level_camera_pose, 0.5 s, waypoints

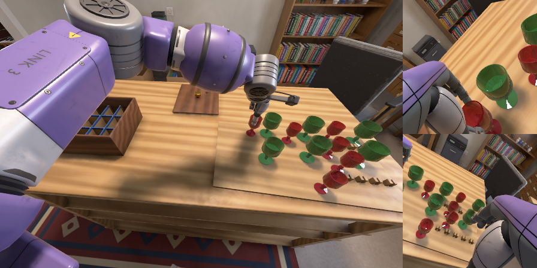R 404 166 39, 0 100 0, 34 0 94, 96, tips 15 -12 123, 21 106 124, 4 106 125, -13 107 122. L 196 351 394, 0 100 0, -49 0 -87, 22, tips 15 -20 124, 15 -72 125, 6 -43 70, -10 -41 63. Base. Head 20 48. Camera 457, 0 74 67, 100 0 0
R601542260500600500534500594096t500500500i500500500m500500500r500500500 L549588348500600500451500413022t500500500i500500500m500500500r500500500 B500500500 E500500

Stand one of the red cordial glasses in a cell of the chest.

L542561348500600500448500415008t501487498i502514498m500500495r500499496
